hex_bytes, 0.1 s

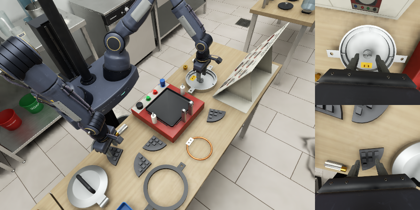R -307 808 403, 0 100 0, -32 0 -95, 46. L 154 809 827, 0 100 0, -61 0 -80, 50. Base. Camera 1692, -9 78 62, 99 12 0

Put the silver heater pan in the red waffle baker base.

8008008008008008009478018028598008008008A9800800800
